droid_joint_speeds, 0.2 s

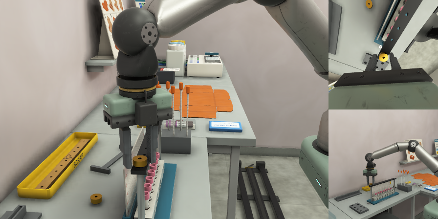R joints -18 41 28 73 -19 70 -76, 550 343 176, 0 0 -100, -85 -53 0, 36. Torso joints 533. Camera 451 895 442, 9 -95 -30, -100 -9 0

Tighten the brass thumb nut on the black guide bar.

[0.23, 0.09, 0.42, 0.01, -0.31, 0.06, -1.85, 0.68, 0.000]
